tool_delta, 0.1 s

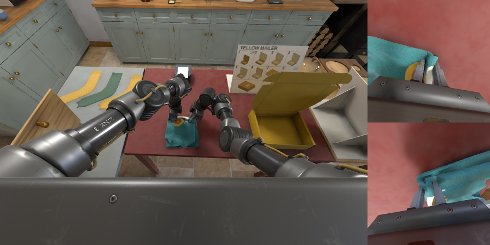R 45 725 441, -37 92 -10, -2 -12 -99, 23. L -68 726 446, -13 99 -10, 3 10 99, 23. Base. Head 0 60. Camera 745, 0 87 50, 100 0 0

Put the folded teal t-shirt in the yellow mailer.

R501503503500500500497 L499498503500501500497 B500500500 E500500
